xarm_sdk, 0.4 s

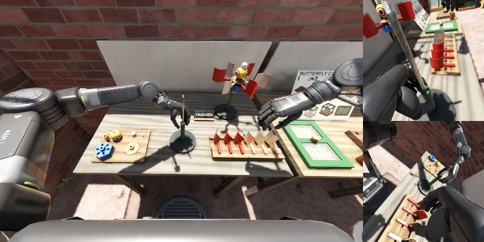R 344 -336 253, 0 0 -100, 1 100 0, 34, tips 15 22 124, 21 72 125, 4 71 125, -12 72 122, -28 74 109. L 431 -3 156, -35 -18 -92, -48 87 1, 29, tips 15 -25 124, 21 -69 125, 4 -69 125, -12 -69 122, -27 -71 110. Base. Head 0 50. Camera 69 0 613, 64 0 -77, 0 -100 0
right.set_servo_cartesian([344.0, -336.2, 253.4, -179.8, -0.2, 179.3])
right.set_gripper_position(305)
right.move_thumb(15.1, 22.0, 124.2)
right.move_index(21.0, 71.5, 125.4)
right.move_middle(4.1, 71.4, 125.1)
right.move_ring(-12.4, 72.0, 121.7)
right.move_little(-27.5, 73.8, 109.2)
left.set_servo_cartesian([430.7, -3.1, 156.4, 179.5, -23.2, -150.8])
left.set_gripper_position(255)
left.move_thumb(15.5, -25.2, 124.0)
left.move_index(20.9, -69.0, 125.3)
left.move_middle(3.6, -69.0, 125.3)
left.move_ring(-12.5, -68.8, 121.6)
left.move_little(-27.2, -70.8, 109.6)
base.move(0.0, 0.0, 0.0)
head.move(0.0, 49.9)

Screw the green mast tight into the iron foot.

right.set_servo_cartesian([344.9, -337.6, 252.5, -179.8, -0.2, 179.2])
right.set_gripper_position(304)
right.move_thumb(15.2, 21.6, 124.3)
right.move_index(20.9, 71.0, 125.5)
right.move_middle(4.1, 71.3, 125.1)
right.move_ring(-12.4, 72.5, 121.7)
right.move_little(-27.3, 73.6, 109.2)
left.set_servo_cartesian([429.7, -3.5, 156.3, 179.2, -23.4, -125.7])
left.set_gripper_position(252)
left.move_thumb(15.3, -25.1, 123.9)
left.move_index(20.9, -68.0, 125.4)
left.move_middle(3.7, -68.6, 125.3)
left.move_ring(-12.4, -68.4, 121.7)
left.move_little(-27.1, -71.3, 109.6)
